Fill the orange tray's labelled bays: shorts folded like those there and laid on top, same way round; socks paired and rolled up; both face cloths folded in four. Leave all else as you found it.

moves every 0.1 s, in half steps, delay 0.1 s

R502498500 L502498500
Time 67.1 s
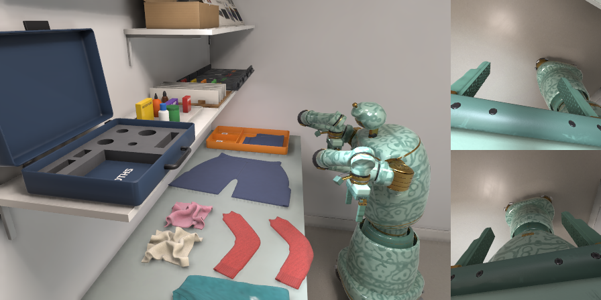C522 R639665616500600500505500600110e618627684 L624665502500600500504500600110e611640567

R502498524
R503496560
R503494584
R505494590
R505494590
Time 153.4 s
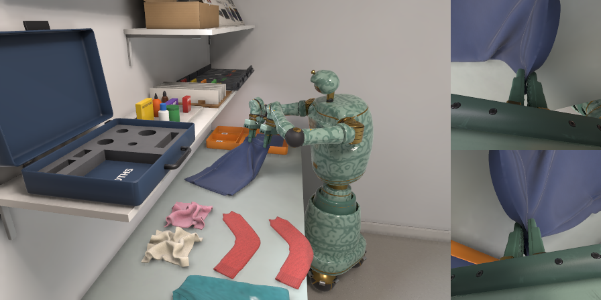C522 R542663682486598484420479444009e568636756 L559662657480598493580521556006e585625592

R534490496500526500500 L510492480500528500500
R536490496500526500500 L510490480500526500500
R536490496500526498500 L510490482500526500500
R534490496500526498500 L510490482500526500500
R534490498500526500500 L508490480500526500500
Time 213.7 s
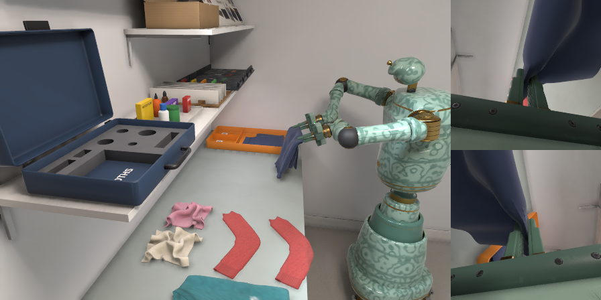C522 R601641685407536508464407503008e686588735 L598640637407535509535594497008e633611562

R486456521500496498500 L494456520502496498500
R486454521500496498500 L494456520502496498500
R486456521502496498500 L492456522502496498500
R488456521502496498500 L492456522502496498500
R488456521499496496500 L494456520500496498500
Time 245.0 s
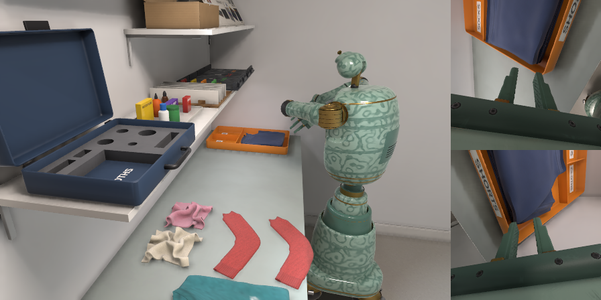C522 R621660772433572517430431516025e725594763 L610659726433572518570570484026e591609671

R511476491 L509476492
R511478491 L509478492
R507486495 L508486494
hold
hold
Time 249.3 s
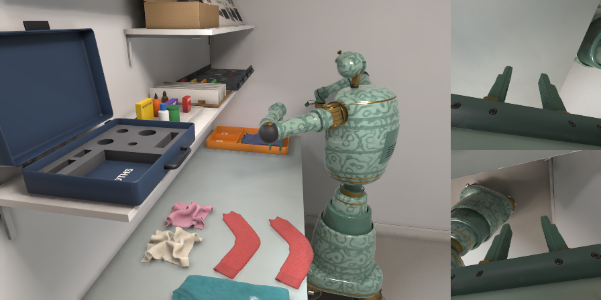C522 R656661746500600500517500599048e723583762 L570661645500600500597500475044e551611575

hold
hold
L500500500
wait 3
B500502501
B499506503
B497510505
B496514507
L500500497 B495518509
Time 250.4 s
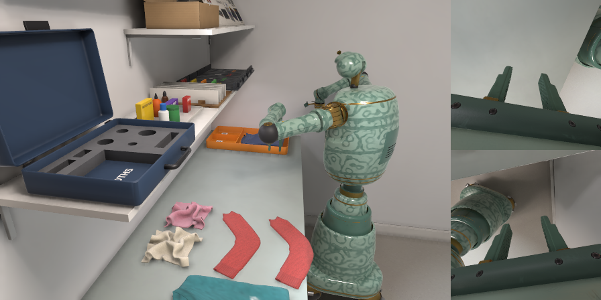C522 R654661744500600500516500599048e721583760 L568661642500600500597500475044e550612572

B494522511
B492526514
B491529516
B491532517
B490536518
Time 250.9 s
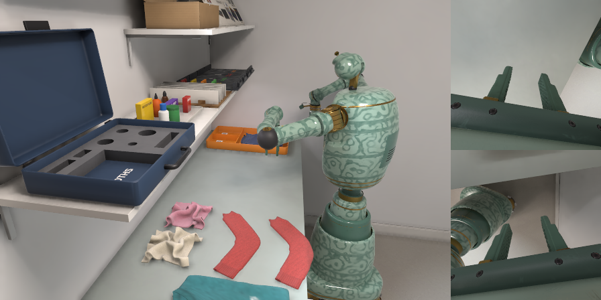C522 R642661729500600500511500599048e706583748 L561661623500600500598500480044e546612550

B489539520
B487542522
B487545523
B486547524
B485549526
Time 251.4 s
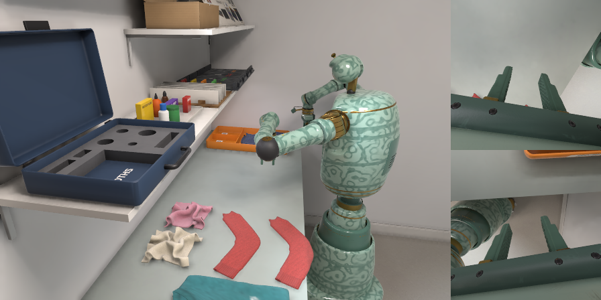C522 R623661705500600500503500600048e685583728 L552661593500600500599500488044e542612518

B485550527
B485552527
B484553527
B484554528
B484554528
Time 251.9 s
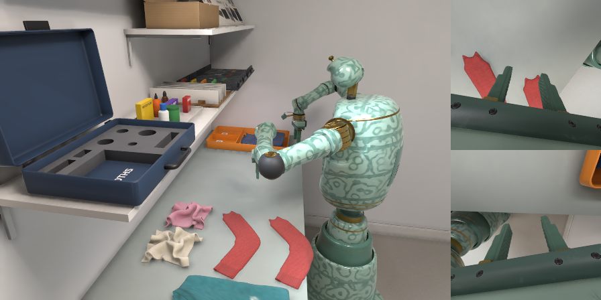C522 R605661677500600500494500600048e667583707 L544661559500600500600500497044e541612486

B484555528
B484554528
B484554528
B484553528
B484552527
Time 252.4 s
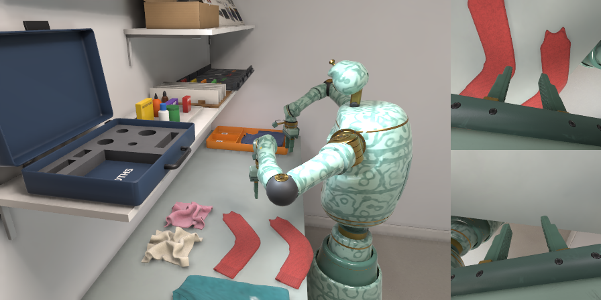C522 R587661641500600500483500599048e645583679 L539661518500600500600500508044e544612445

B485550526
B486549526
B486547525
B487544523
B488542521
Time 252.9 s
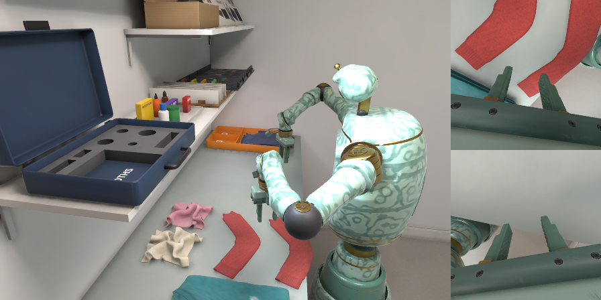C522 R574661607500600500473500596048e628583650 L538661479500600500598500518044e550612408

B488539520
B489536519
B491533517
B492529515
B493525513
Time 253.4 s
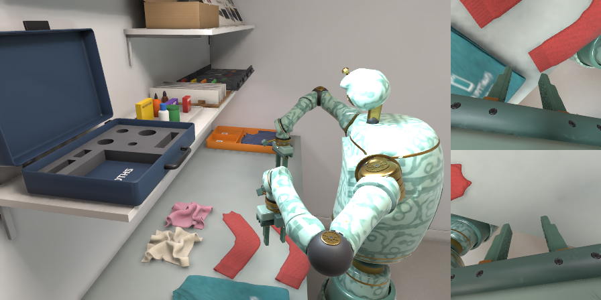C522 R567660580500600500466500594048e617583627 L540661450500600500597500525044e558612380

B494522511
B495518509
B496514508
B497510506
B498506503
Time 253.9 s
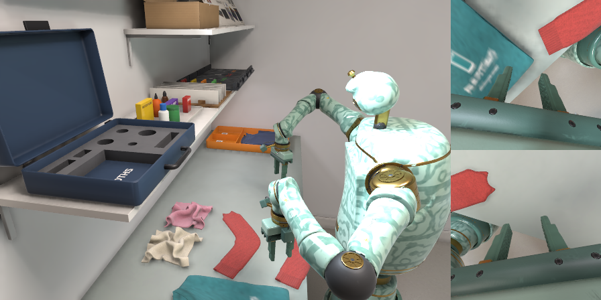C522 R563660565500600500462500593048e612583613 L542661434500600500596500529044e563612364

hold
hold
hold
hold
hold
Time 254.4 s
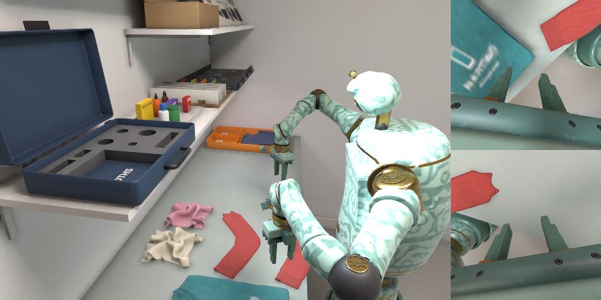C522 R563661564500600500462500593048e612583613 L543661433500600500596500529044e563612363

E502505
E509522
E518541
E521550
E517539
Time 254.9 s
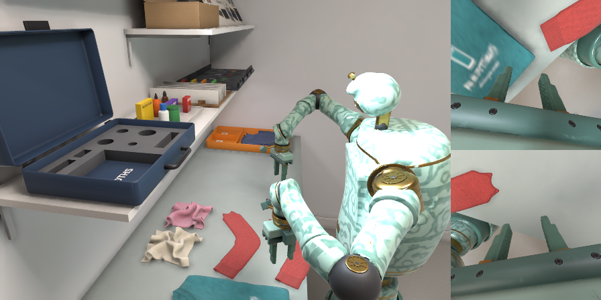C522 R563661564500600500462500593048e612583613 L543661433500600500596500529044e563612363

hold
hold
hold
hold
hold
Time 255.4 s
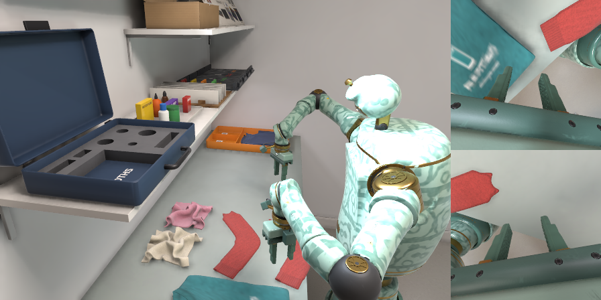C522 R563661564500600500462500593048e612583613 L543661433500600500596500529044e563612363

hold
R500514482 L508512511500486500500
R498528462500500500497 L517526523500472500500
R496534454 L520532526500468500500
R496532454 L518532527500468500497
R499532455 L520532528500468500497
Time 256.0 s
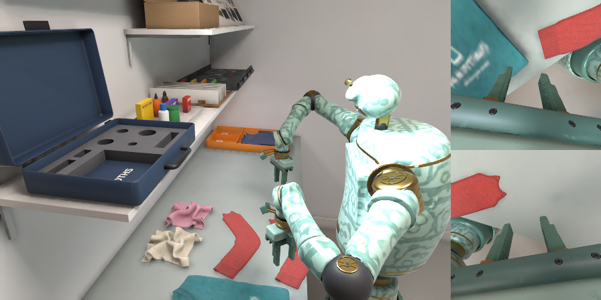C522 R562667555501600501462500593045e602584609 L546667438500600500587500550043e560615367

R499532455 L520530526500468500500
R497532456 L520530526500468500500
R496532454498500500496 L520532526500468500500
R499532455 L518532527500468500500
R499534455 L518532527500468500500
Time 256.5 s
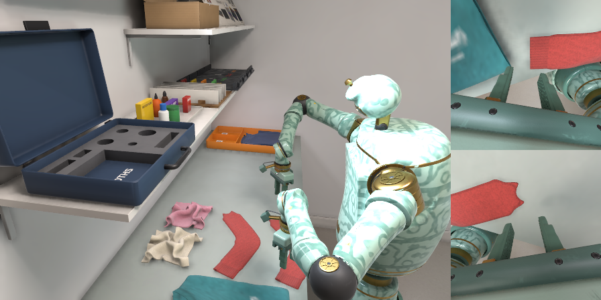C522 R561676543501600500462500593041e589588601 L551676445500600500568500573041e556621373

R497534458 L520530526500468500500
R497536458 L518532527500470500500
R497540466 L513540524500480500500
R496546472 L508550519
R495550475 L506554517
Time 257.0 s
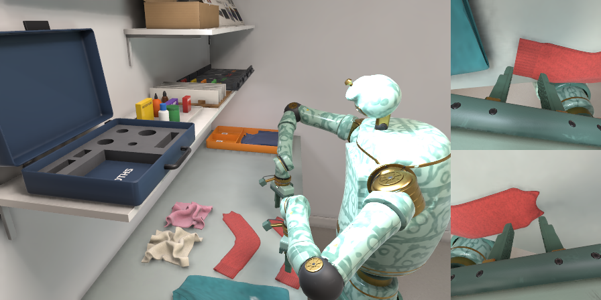C522 R560686534501600500462500593041e581594594 L555685452500600500551500586041e553626379

R495546477 L506550517
R499526484 L504532509
hold
hold
hold
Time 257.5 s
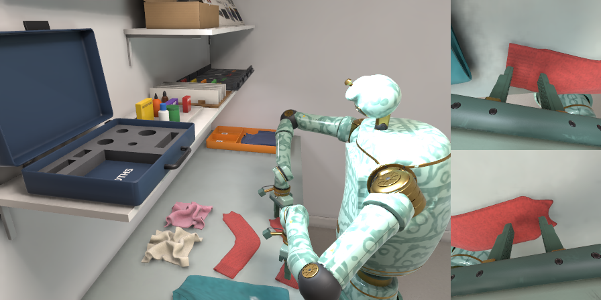C522 R559694530500600500462500593041e576601589 L556694454500600500551500586041e554633382

R500506502 L500506500
R498514502 L500512500500498502500
R500516500500500502500 L500514500
R500512500 L500512500
R500506500
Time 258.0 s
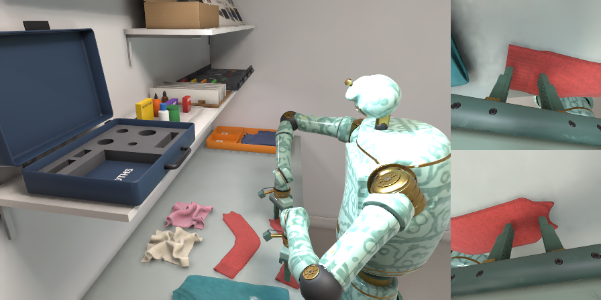C522 R559697530499600500462500592041e576603589 L555697454499600500551500586041e555635382

hold
R502500500
L500500500
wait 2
R500500500
R500502500 L502502500
R500504500 L502504500
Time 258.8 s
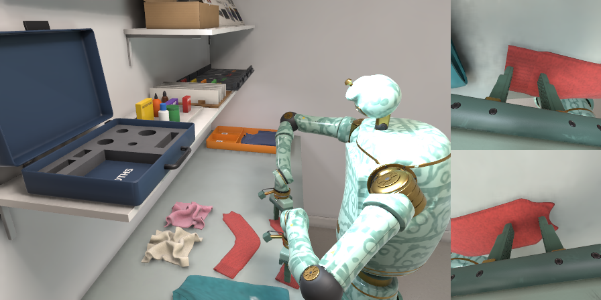C522 R559697530499600500462500593041e576603589 L556697454499600500551500586041e555635382

R500504500 L500504500
R502504500 L500504500
R502504500
L502504500500500500497
R500502500500500500497 L500504500
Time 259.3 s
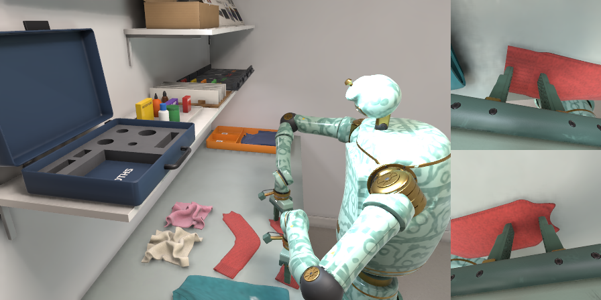C522 R559699530499600500462500593041e576604588 L556698454499600500551500586040e556635382

R500504500 L500504500
R500504500
R500504500
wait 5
R500504500500500500497 L502504502500500500497
R502504498 L503504504
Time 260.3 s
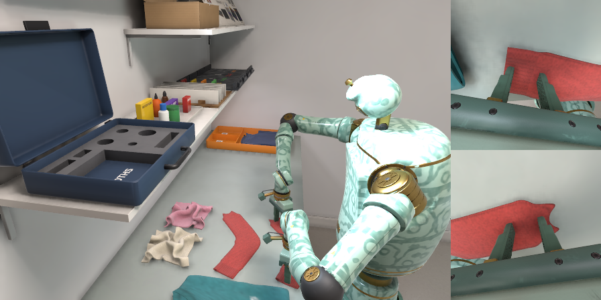C522 R559699530499600500462500593037e576604588 L556699454499600500551501586038e556636382

R503504495500500500495 L503504504500500500496
R503502493 L503504505
R503502493500500500495 L503502505502500498494
R503504493 L506502507
R503504495498500500496 L505504505500500500496
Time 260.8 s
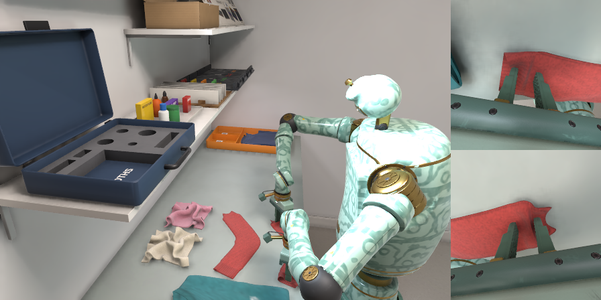C522 R559699529499600501462499592027e575605587 L556699455500600500551500586026e555636383

R505502493 L505504505
R505504493500500498495 L505502505500500500495
R505504493 L506502507
R505502493500500500495 L505504505502500498495
L505504505
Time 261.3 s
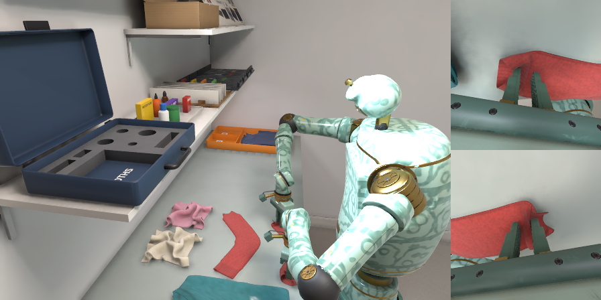C522 R560699527499600500462499592013e574605586 L557699457499600500551500586013e555637384

R503504495500500500496 L505504505500500500496
R505504493 L506504507
R505502493498500498497 L506502507500500500497
L505504505
R504504497500500500495 L505504505
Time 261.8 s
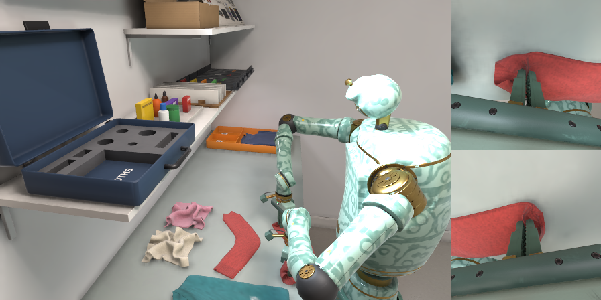C522 R560699526499600500462500592003e574605586 L557699458499600500551501586004e554637386

hold
hold
hold
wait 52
R502488500500502498500 L502488502502500498500
R502472500 L502472502501500496500
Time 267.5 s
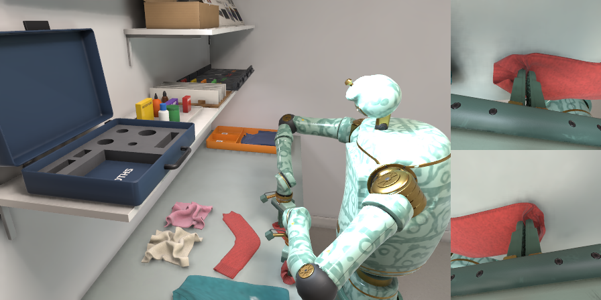C522 R561699526499600500462499592002e574605585 L558698458499600500551501586004e554637386

R502464500 L502464500502502498495
R504462499500500498500 L504464499
R504462499 L506464499
R506464499 L506464499
R508466498 L506464499
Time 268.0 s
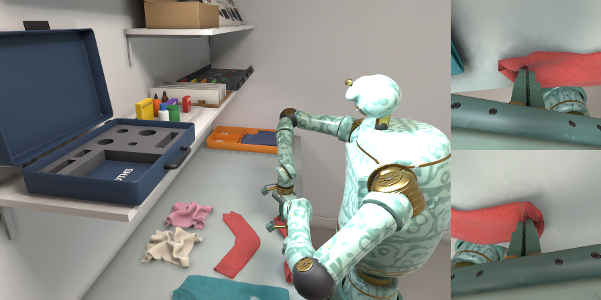C522 R561688526500600500462500593002e575597587 L559688458500600501551499586002e551631385

R508464498 L506464499
R506464499 L506464499
R506464499 L506464499
R502464500 L498466500
R496464501 L492468502
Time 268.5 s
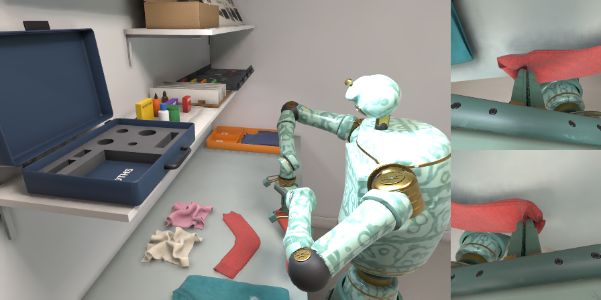C522 R563680525500600500462500593002e576591588 L560679458500600501551499586002e548626385

R490466502 L486468503
R488466502 L484468503
R488466502 L482470504
R488466502 L482470504
R490466502 L480468504
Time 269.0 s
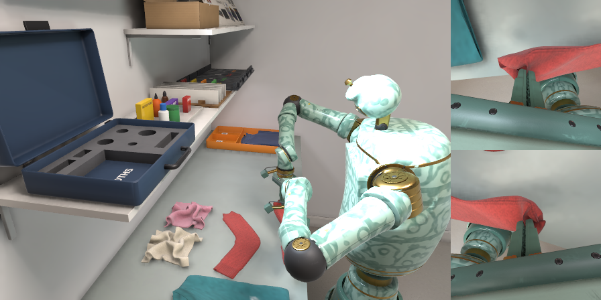C522 R560669526500600500462500593002e579583589 L555670459501600501551499586002e545618386

R491468504 L482470504
R495480503 L490482502
R498492500
hold
hold
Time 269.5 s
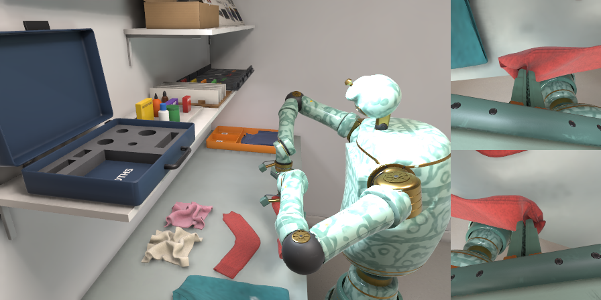C522 R558665526501600500462500593002e580580589 L553666459501600501551499586002e544615387

hold
hold
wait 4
R482500504 L484500503e500508502
R465502507 L467500507
R457502509 L459500509
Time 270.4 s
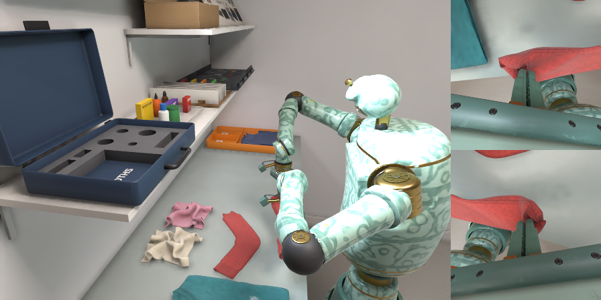C522 R557665527500600500462500593002e580581589 L552666459500600501551499586002e544615387

R457502509 L459500509
R459500509 L459500509
R459500511500500502500 L459500509
R459502511 L459502509
R459502509 L459502509498498500500
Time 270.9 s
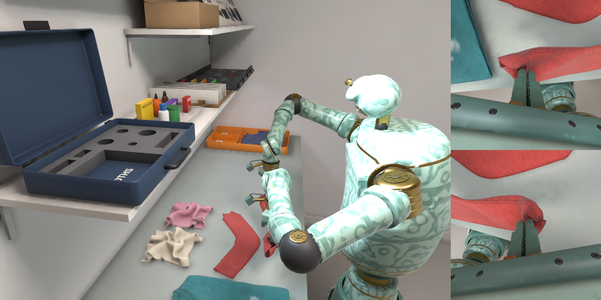C522 R544665530501600500462500593002e578584588 L539666462501600500551499586002e543616390

R459500509 L461500508
R459500509 L460500506
R459506509 L463506508
R463514508 L465514507e499520513
R465520507 L467520507500500502500
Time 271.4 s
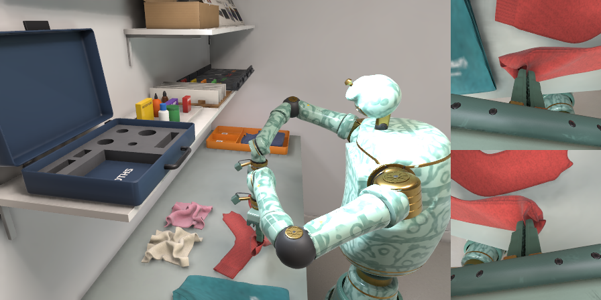C522 R533667532501600500462500593002e575587585 L529668464501600499551500586002e542618394

R469524507498500502500 L469524507
R469526507 L469524507
R469528507 L469526507
R469528507 L469526507
R469528507 L469526507
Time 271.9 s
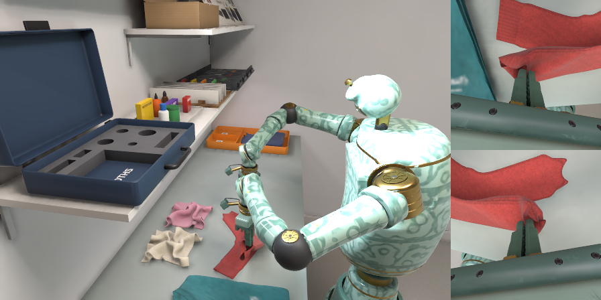C522 R525673534500600499462501593002e573592583 L521674466501600499551500586002e541622397

R471528506 L473526508
R475530505 L475528505
R477532505 L477532505
R476534503 L477534505
R477536505 L477534505
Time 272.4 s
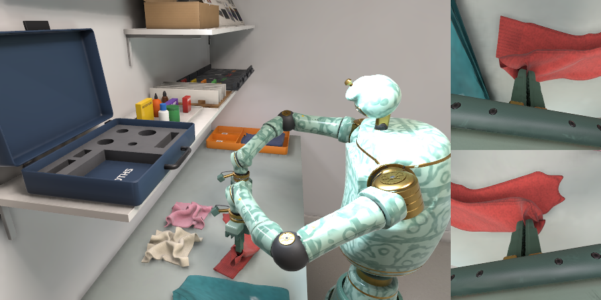C522 R517681536500600499462501593002e570600579 L513682468501600499551500586002e541627402

R477536505 L478532505
R480536504 L480534504
R484536503 L482536504
R486538503 L486538503
R488536502 L490536502
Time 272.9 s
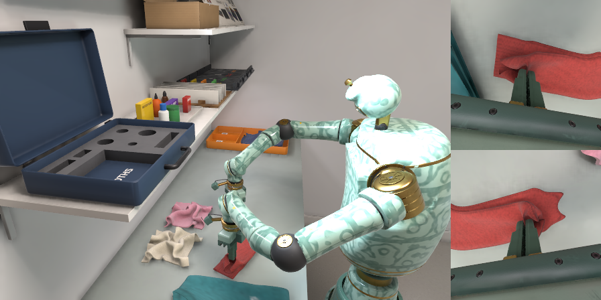C522 R512692537500600499462501593002e568608574 L507691469501600499551500586002e542632406

R494524499 L496522501
hold
R502498500
hold
hold
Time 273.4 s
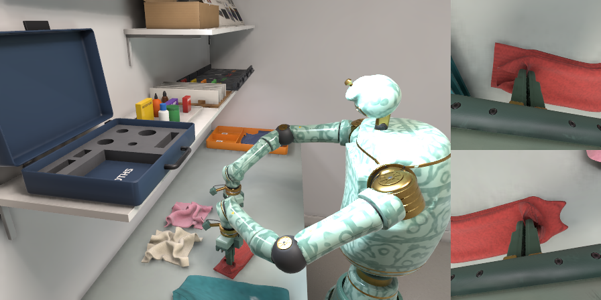C522 R510697537500600499462500593002e567612571 L505696469500600499551500586002e543634408

R499500504500500500510 L499500496500500500510
R497498507500500500514 L497500495500500500514
R498498509 L496500493
R498500509500500500508 L496500493502500500508
R498500509 L496500493
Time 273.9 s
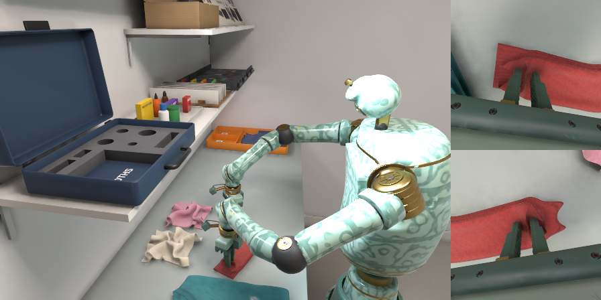C522 R509697539500600499462501593024e567613572 L505697468500600499551500586024e543634407

R497500507502500500508 L496500493500500500508
R497500507 L497498495
R499500506500500500508 L496498493500500502508
R498498509 L496500493
R498498509500500502508 L496500493500500500508
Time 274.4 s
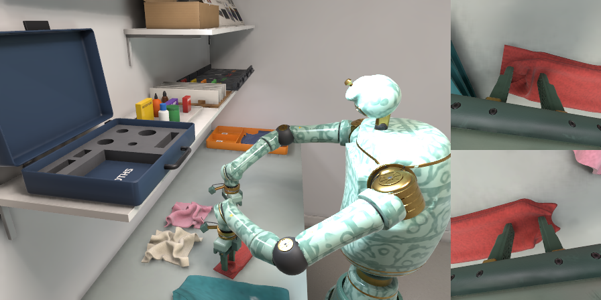C522 R509697541500600500462500593040e567613572 L504697466500600500551500586040e543634406

R498500509 L496500493
R497500507 L496500493
R499498504
hold
hold
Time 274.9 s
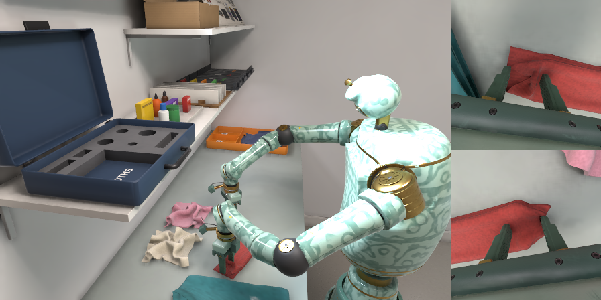C522 R508697543500600500462500593048e568613572 L503697465500600500551500586048e544634405

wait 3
R502500498
hold
hold
R500498500
hold
L502496500
R500490500 L502478498
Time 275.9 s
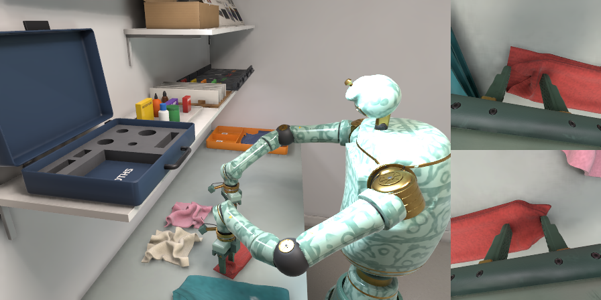C522 R508697543500600500462500593048e568613572 L503697465500600500551500586048e544634405

R500482502 L500458498
R500478502 L502448498
R500478502e496482501 L505450495
R500478502500500498500 L511454483500502500500
R500478502 L517458474
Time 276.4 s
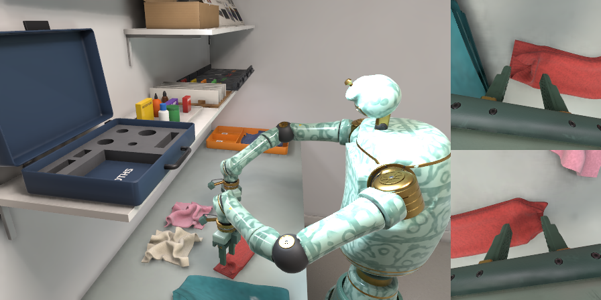C522 R508692543500600500462500593048e568609573 L504685463500600500551500586048e542628401

R498478502 L520462469500500500500
R500478502500500500503 L520462469
R499478504 L520462469
R499478504500500500503 L520462469
R499480504 L520462469
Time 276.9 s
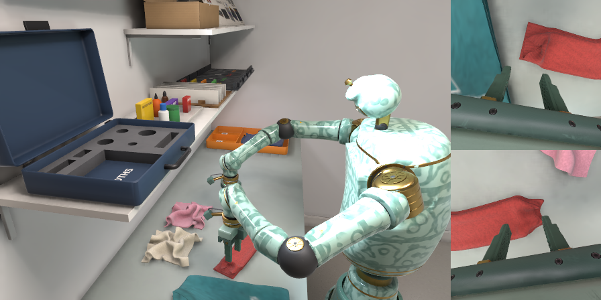C522 R507687544500600500462500593052e568607574 L508676456499600500551500586048e544623393

R499480504500500500503 L520462471
R499478504 L520462471
R501478504 L520462469500500500503
R501478504 L518462470
R499480504 L519466472
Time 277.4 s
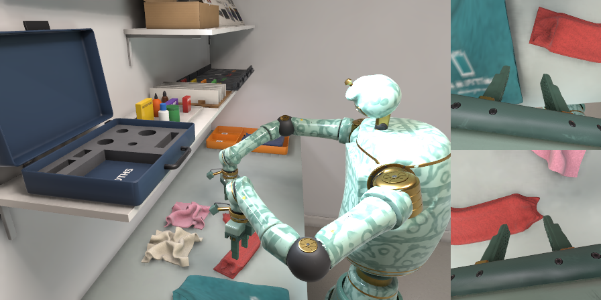C522 R507681545500600500462500592055e568603576 L514665446499600501551500586051e547615382

R498488502 L512478481
R500496502500500500503
R500498500
hold
hold
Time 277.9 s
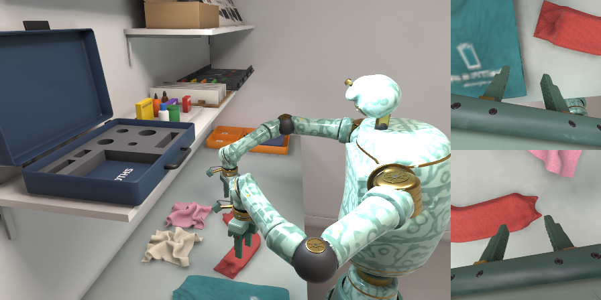C522 R507679545500600500462500592058e568602576 L515662444499600500551500586051e549613379

hold
R502516502498500498494
R505532505495502497489
R506540507493502497500
R506540507493500497496
R505538503494500499500
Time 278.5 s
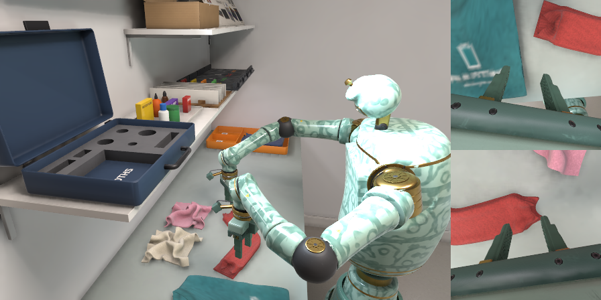C522 R507686546502600496463504593043e569608576 L515662444499600500551500586051e549613379

R505538503496500499500
R503538504
R502536500
R502522498
hold
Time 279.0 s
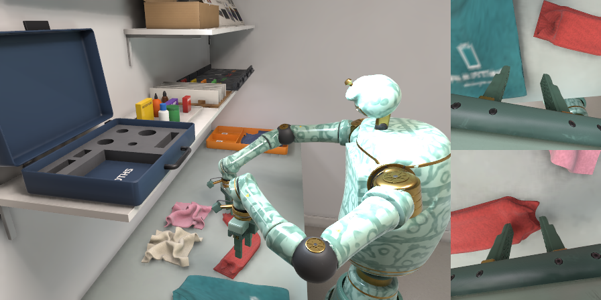C522 R508695547503600493463507593043e569614575 L515662444499600500551500586051e549613379

hold
hold
R498498498500500502506
R497496496498500502508
R499498496
